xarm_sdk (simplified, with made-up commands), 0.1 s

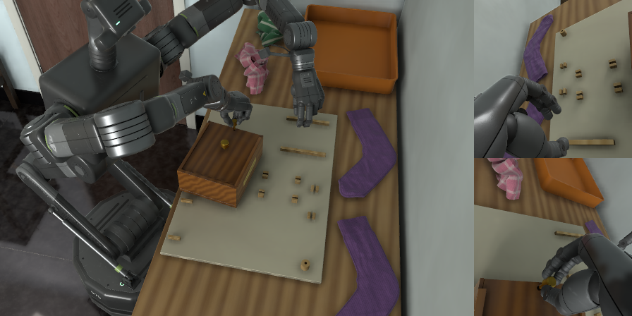R 336 178 128, 0 4 -100, 26 97 4, 6, tips 15 38 124, 24 59 125, 6 59 124, -10 43 56, -22 42 51. L 501 261 161, 0 0 -100, -70 71 0, 32, tips 15 -23 124, 24 -70 125, 7 -70 125, -10 -40 66, -21 -39 60. Camera 867 -646 1074, -35 56 -75, 85 53 0
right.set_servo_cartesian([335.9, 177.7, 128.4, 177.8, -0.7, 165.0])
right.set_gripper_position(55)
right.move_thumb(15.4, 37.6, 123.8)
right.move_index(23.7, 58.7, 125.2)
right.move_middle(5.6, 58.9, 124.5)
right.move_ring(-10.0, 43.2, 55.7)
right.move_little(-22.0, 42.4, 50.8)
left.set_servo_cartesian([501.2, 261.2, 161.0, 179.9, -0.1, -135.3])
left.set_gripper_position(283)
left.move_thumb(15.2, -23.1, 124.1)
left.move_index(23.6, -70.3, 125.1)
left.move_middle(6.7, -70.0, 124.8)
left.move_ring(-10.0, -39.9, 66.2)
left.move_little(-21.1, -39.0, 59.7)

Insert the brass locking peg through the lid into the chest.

right.set_servo_cartesian([336.3, 177.6, 121.4, 177.4, -0.9, 165.0])
right.set_gripper_position(0)
right.move_thumb(17.3, 54.9, 116.9)
right.move_index(21.7, 48.5, 121.4)
right.move_middle(5.4, 49.6, 120.0)
right.move_ring(-10.1, 43.4, 55.6)
right.move_little(-21.4, 41.6, 51.5)
left.set_servo_cartesian([501.4, 261.1, 160.9, 179.9, 0.0, -135.3])
left.set_gripper_position(288)
left.move_thumb(15.2, -23.2, 123.9)
left.move_index(24.0, -70.9, 125.0)
left.move_middle(6.7, -70.1, 124.8)
left.move_ring(-10.0, -39.8, 66.1)
left.move_little(-20.8, -39.1, 59.8)
